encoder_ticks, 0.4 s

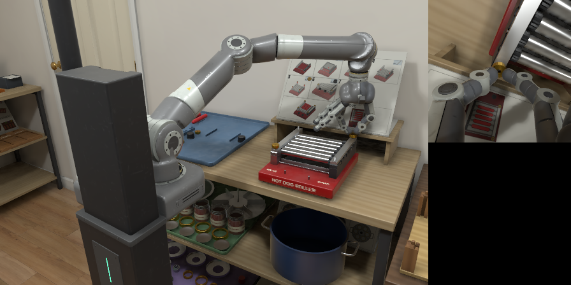R joints 0 61 -70 64 26 103 155, 657 -351 136, 6 1 -100, -42 91 -2, 5, tips 0 -14 176, 30 125 157, 0 14 179, -30 125 157. Torso joints 696. Base. Camera -592 -725 620, 72 58 -39, 61 -79 -5
2048,2737,1252,2776,2340,3224,3811,5,0,-14,176,30,125,157,0,14,179,-30,125,157,696,0,0,2048

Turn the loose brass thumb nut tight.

2080,2675,1373,2777,2262,3150,3402,6,0,-15,176,30,124,158,0,13,178,-30,124,157,696,0,0,2048
